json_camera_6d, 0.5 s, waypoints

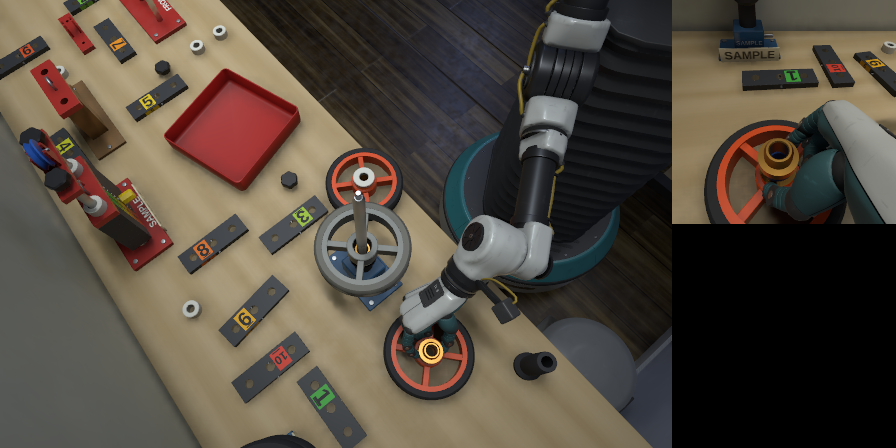R 155 211 770, 16 78 61, -98 20 0, 19, tips 15 23 125, 15 68 125, 7 45 63, -10 43 56, -22 42 51. Base. Camera 1626, -8 -36 -93
{"arm": {"position": [0.155, 0.211, 0.770], "rotation": [0.123, 0.597, -0.793, -0.979, 0.202, -0.001], "gripper": 0.019, "thumb": [0.015, 0.023, 0.125], "index": [0.015, 0.068, 0.125], "middle": [0.007, 0.045, 0.063], "ring": [-0.010, 0.043, 0.056], "little": [-0.022, 0.042, 0.051]}, "base": [0.000, 0.000, 0.000]}

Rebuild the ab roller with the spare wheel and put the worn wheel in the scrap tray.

{"arm": {"position": [0.155, 0.211, 0.772], "rotation": [0.124, 0.598, -0.792, -0.979, 0.202, 0.000], "gripper": 0.043, "thumb": [0.014, 0.006, 0.125], "index": [0.015, 0.085, 0.125], "middle": [0.007, 0.044, 0.069], "ring": [-0.010, 0.040, 0.061], "little": [-0.022, 0.041, 0.054]}, "base": [0.000, 0.000, 0.000]}
